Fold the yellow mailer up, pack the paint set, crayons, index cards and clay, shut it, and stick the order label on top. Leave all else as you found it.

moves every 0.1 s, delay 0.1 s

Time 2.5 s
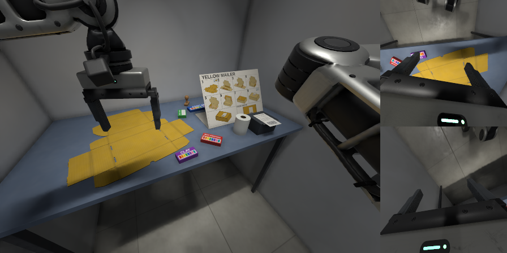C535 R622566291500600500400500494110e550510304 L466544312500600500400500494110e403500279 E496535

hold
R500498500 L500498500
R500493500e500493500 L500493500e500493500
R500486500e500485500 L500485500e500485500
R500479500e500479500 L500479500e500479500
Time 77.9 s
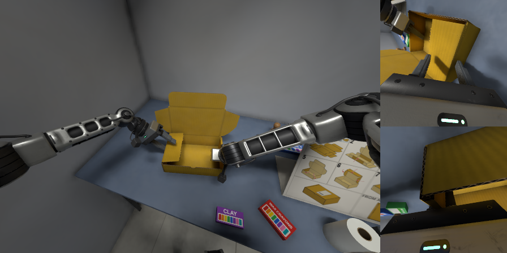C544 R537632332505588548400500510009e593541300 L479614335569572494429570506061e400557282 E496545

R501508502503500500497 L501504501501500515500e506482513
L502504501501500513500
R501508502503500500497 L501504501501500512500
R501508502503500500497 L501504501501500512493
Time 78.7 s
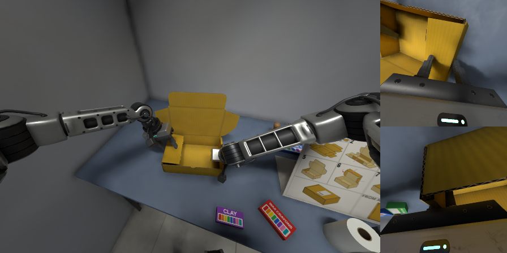C544 R537632332505588548400500510009e593541300 L479618335534594497407535508048e407547291 E496545

R501508502503500500497 L498510501501500515500
L499512500501500515488
L496513501501500514500
L498513500501500512492
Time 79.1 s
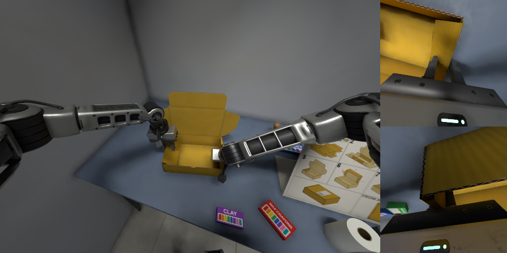C544 R537632332505588548401500510009e593541300 L477621336512599499401512508029e415544295 E496545

L497511501504500508500
L499509501507500504500
L497509502509500502500
R500508501503500500497 L496510502510500502496
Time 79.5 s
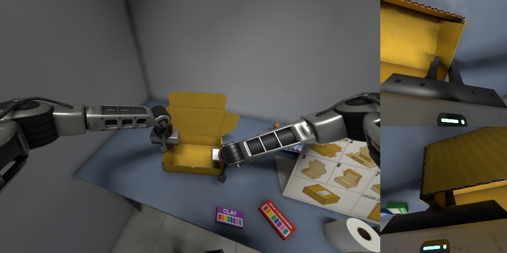C544 R537632332505588548401500510009e592541300 L476623336501600508400501509023e418543297 E496545

R500508501503500500497 L495511504513499501504
R500508501503500500497 L495513505516499500504
L495515505518499500506
L496516504518500499505
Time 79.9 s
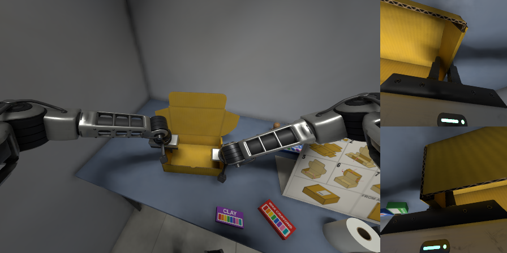C544 R537632332505588548401500510009e592541300 L475625337501596528400499509017e415543296 E496545

L497517504516500498500
L497515503513500498490
L499512502508500499493
hold
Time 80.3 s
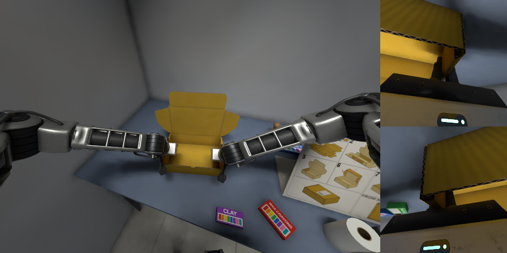C544 R537632332505588548401500510009e593541300 L475628339505587550400500509009e411547293 E496545

R500508501502500500497
R500508501502500500497
R500508501502500500497 L501512501
R500508501502500500497 L501514501
